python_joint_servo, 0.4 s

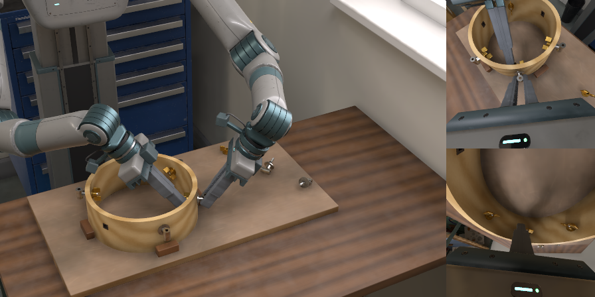R joints 39 9 -38 90 -134 79 160, 682 59 84, 27 57 -78, -90 44 0, 0. L joints 56 18 -42 59 76 -100 -88, 691 125 78, -23 -47 -85, -89 45 0, 15. Torso joints 825. Camera 1919 -360 1152, -75 32 -58, 39 92 1
right.servo_j([0.685, 0.159, -0.657, 1.578, -2.332, 1.373, 2.790])
right.gripper.move(0.000)
left.servo_j([0.982, 0.320, -0.729, 1.032, 1.323, -1.741, -1.543])
left.gripper.move(0.015)
torso.move(0.825)

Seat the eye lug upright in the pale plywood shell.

right.servo_j([0.618, 0.152, -0.684, 1.615, -2.385, 1.340, 2.808])
left.servo_j([0.980, 0.319, -0.727, 1.034, 1.329, -1.742, -1.543])
left.gripper.move(0.000)
